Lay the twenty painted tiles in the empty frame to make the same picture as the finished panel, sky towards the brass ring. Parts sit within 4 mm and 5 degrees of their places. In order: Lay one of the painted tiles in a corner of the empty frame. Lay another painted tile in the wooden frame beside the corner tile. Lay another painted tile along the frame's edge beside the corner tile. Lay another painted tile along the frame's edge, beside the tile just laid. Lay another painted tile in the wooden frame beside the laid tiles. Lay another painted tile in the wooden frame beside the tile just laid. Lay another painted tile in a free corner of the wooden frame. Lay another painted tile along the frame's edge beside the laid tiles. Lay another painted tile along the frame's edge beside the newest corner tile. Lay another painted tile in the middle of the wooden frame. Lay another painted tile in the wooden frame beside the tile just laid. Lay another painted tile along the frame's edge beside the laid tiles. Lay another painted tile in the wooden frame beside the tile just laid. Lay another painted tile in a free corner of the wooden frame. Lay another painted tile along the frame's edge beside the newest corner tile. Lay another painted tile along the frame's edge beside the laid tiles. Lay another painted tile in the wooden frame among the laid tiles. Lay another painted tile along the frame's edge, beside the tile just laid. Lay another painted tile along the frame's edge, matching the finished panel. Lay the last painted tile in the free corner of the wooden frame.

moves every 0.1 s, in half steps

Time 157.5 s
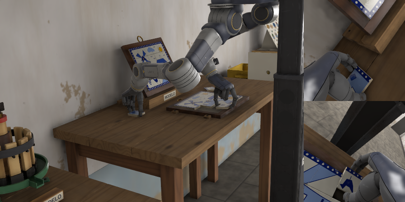C516 R574619655497600502581504442058t514508625i524581626m506581626r489543556l478542551e574559739 L475624659499600501552501415059t515493624i524417626m506420625r490460566l479461560e523566566

R496492501514498520500t500495500i500509500m500508500r500499504l500500503 Lt501495501i499501500m500499500l500500499
R486494508508498514500t501498500l500499503 Lt501485499i499506499m500501499r500500498l500500498
R479496515r500499506l501498506 Lt502475497i498512499m500507498r500500497l500500497
R475498520e500488510 Lt503472496i499514498m500510497l501500497
R479500519r500499504l500500503 Lt503470494i499519497m500513497r500500497
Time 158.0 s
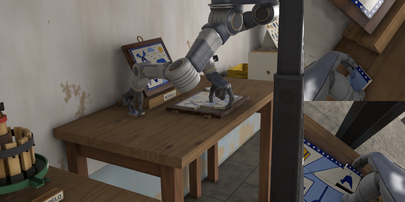C516 R568618659489599508581514443069t515505625i524589626m506588626r490541564l478539558e571554739 L475624659500600500552500415052t514488624i524418625m506423624r491460563l479461557e522566566

R487500513l500500502 Li499519497r500500497l501499497
R495500507r500500502l501500501 Lt503470494m499513497
R501496502 Lr500500497l500500498
R504484499l501500501 Ll500500498
R507472499
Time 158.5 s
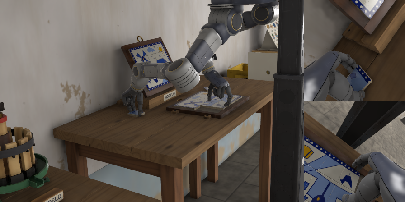C516 R567616660489599507581513443069t515505625i524589626m506588626r490541566l479539560e571553740 L475624659500600500552500415052t515488624i524419625m506424624r491460559l479460553e522566566

R506470513501512502500 Lr499499498l500499498
R505474535501528502500 L504502499500502500500
R505484563504546505500e561484572 L506486498498504501500e493484495
R505492586507564505500e587482586 L510468497497510500500r500498499l500499499
R506496600507576505500e617484591 L526454494493526498500
